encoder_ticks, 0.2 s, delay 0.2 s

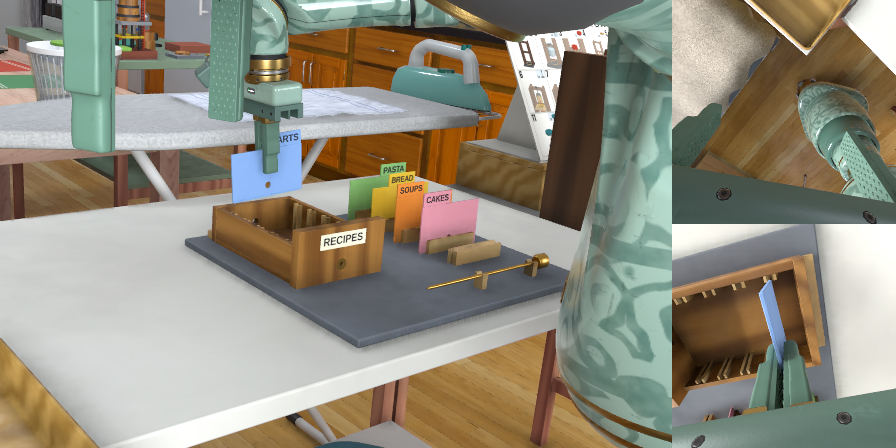R joints 91 20 -98 44 -121 101 -71, 623 -247 127, -4 -7 -100, 90 -44 -1, 3. L joints 151 87 -123 125 156 -136 91, 324 398 321, 0 0 -100, 0 -100 0, 110. Torso joints 354. Base. Camera 39 786 407, 40 -87 -29, -90 -43 7
3085,2277,937,2553,674,3198,1245,3,3770,3035,653,3472,3828,505,3081,110,354,0,0,2048

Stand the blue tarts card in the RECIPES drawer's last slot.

3076,2271,935,2543,673,3192,1245,0,3770,3035,653,3472,3827,506,3080,110,354,0,0,2048
